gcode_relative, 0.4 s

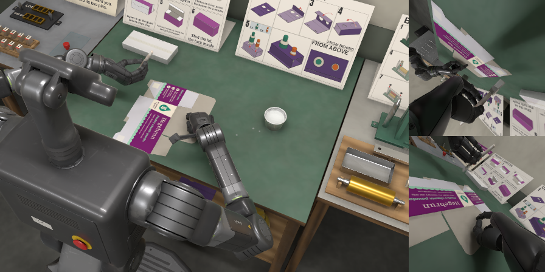R 465 -45 794, 13 17 -98, 81 54 20, 0, tips 32 78 95, 28 110 121, 5 40 64, -10 38 59, -22 37 54. L 558 195 931, 92 -37 -9, 36 74 57, 8, tips 16 -35 124, 21 -59 125, 4 -56 125, -13 -51 121, -28 -54 110. Base. Camera -319 -427 1976, 54 24 -81, 42 -91 1

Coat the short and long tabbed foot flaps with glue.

T2 G91 G1 X-14.1 Y18.0 Z6.4 A-3.7 B8.0 C-3.2 S0.0
